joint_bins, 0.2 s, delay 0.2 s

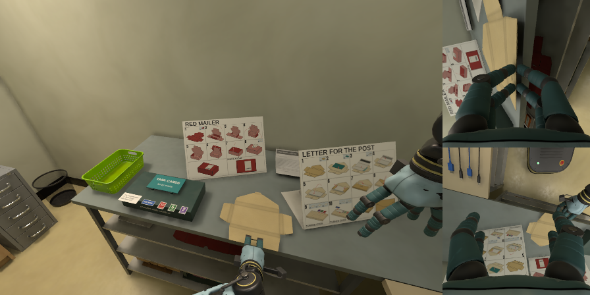R joints 152 83 -130 120 -73 105 127, 362 -352 1102, 0 0 -100, 0 100 0, 112, tips 19 -66 131, 19 66 131, -19 66 131, -19 -66 131. L joints 27 4 -74 92 -23 -69 67, 467 -112 826, 79 -21 -57, -56 15 -82, 0, tips 19 8 131, 19 -8 131, -19 -8 131, -19 8 132. Torso joints 704. Base. Head -1 32. Camera 142 -3 1426, 85 -1 -53, -1 -100 0

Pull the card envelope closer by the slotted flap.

128 128 128 128 128 128 128 255 128 128 128 128 128 128 128 128 128 128 128 128 127 132 124 139 127 120 129 49 128 131 128 128 126 128 128 127 128 128 130 128 128 128 128 128 128 128
